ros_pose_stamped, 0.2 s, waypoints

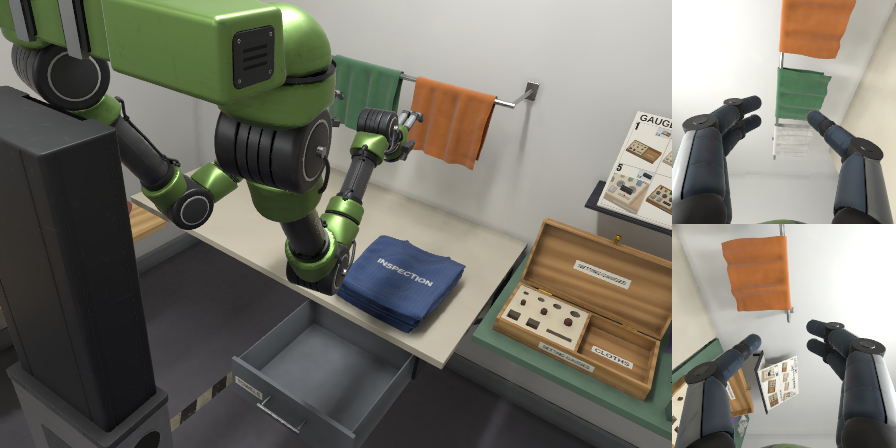R 775 -143 1365, 100 0 -4, 4 0 100, 50, tips 0 -34 145, 12 33 147, -12 33 146. L 775 97 1365, 100 0 -4, -4 0 -100, 50, tips 0 34 145, 12 -33 147, -12 -33 146. Base. Camera -413 -594 1854, 74 41 -53, 52 -85 8
right_pose: {position: {x: 0.7750, y: -0.1429, z: 1.3650}, orientation: {x: 0.510, y: 0.509, z: 0.490, w: 0.490}}
right_gripper: {position: 0.0499}
right_thumb: {thumb_x: 0.0000, thumb_y: -0.0343, thumb_z: 0.1454}
right_index: {index_x: 0.0115, index_y: 0.0325, index_z: 0.1466}
right_middle: {middle_x: -0.0115, middle_y: 0.0330, middle_z: 0.1462}
left_pose: {position: {x: 0.7751, y: 0.0969, z: 1.3646}, orientation: {x: -0.509, y: 0.510, z: -0.489, w: 0.492}}
left_gripper: {position: 0.0501}
left_thumb: {thumb_x: 0.0000, thumb_y: 0.0344, thumb_z: 0.1453}
left_index: {index_x: 0.0115, index_y: -0.0327, index_z: 0.1467}
left_middle: {middle_x: -0.0115, middle_y: -0.0329, middle_z: 0.1464}
base: {forward: 0.0000, left: 0.0000, turn_left: 0.000}

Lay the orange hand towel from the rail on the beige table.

right_pose: {position: {x: 0.7750, y: -0.1429, z: 1.3650}, orientation: {x: 0.510, y: 0.510, z: 0.490, w: 0.490}}
right_gripper: {position: 0.0502}
right_thumb: {thumb_x: 0.0000, thumb_y: -0.0345, thumb_z: 0.1454}
right_index: {index_x: 0.0115, index_y: 0.0328, index_z: 0.1466}
right_middle: {middle_x: -0.0115, middle_y: 0.0325, middle_z: 0.1463}
left_pose: {position: {x: 0.7751, y: 0.0969, z: 1.3646}, orientation: {x: -0.510, y: 0.511, z: -0.488, w: 0.491}}
left_gripper: {position: 0.0503}
left_thumb: {thumb_x: 0.0000, thumb_y: 0.0334, thumb_z: 0.1450}
left_index: {index_x: 0.0115, index_y: -0.0320, index_z: 0.1468}
left_middle: {middle_x: -0.0115, middle_y: -0.0322, middle_z: 0.1464}
base: {forward: 0.0412, left: -0.0066, turn_left: -0.005}
